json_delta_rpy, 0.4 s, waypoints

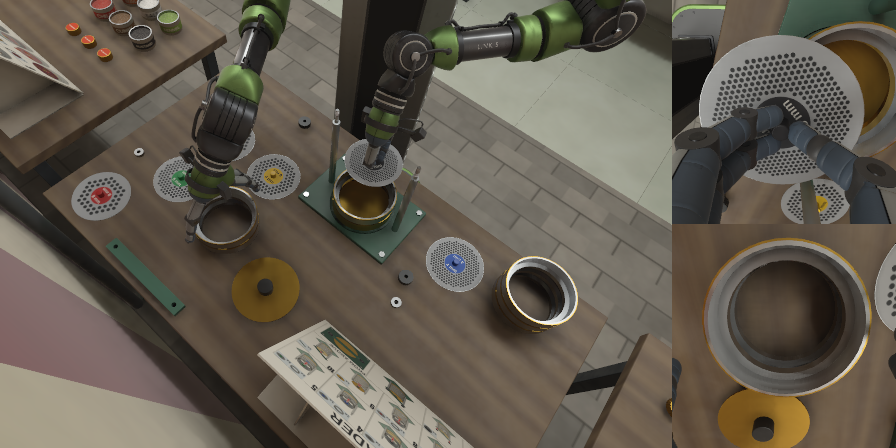R 462 -180 88, 0 0 -100, -94 34 0, 126, tips 0 -85 139, 12 84 141, -12 84 141. L 234 70 116, -1 -1 -100, 100 -7 -1, 4, tips 0 12 145, 12 -9 147, -12 -9 146. Base. Camera 788 147 851, -45 -12 -89, -35 93 6

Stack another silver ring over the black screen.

{"right": {"position": {"x": -3.2, "y": -6.7, "z": -2.9}, "rotation": {"roll": -0.2, "pitch": -0.1, "yaw": 0.1}, "thumb": {"thumb_x": 0.0, "thumb_y": 0.6, "thumb_z": 0.2}, "index": {"index_x": 0.0, "index_y": -0.3, "index_z": -0.1}, "middle": {"middle_x": 0.0, "middle_y": 0.9, "middle_z": -0.3}}, "left": {"position": {"x": 60.5, "y": 6.0, "z": -14.9}, "rotation": {"roll": 0.2, "pitch": -0.5, "yaw": 8.7}, "grip": 0.00, "thumb": {"thumb_x": 0.0, "thumb_y": -3.0, "thumb_z": -0.9}, "index": {"index_x": 0.0, "index_y": 3.0, "index_z": -0.9}, "middle": {"middle_x": 0.0, "middle_y": 1.9, "middle_z": -0.9}}}
